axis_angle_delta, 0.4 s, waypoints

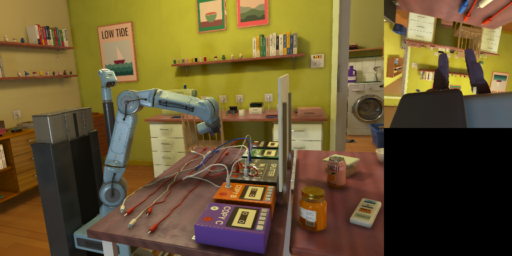R 477 271 122, -2 75 -66, -91 -28 -29, 24. Base. Camera 853 -972 392, -37 91 -19, 93 36 -7

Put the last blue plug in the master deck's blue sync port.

position: -1.5 3.2 -7.5; rotation: 0.23 0.68 -0.70 26.8
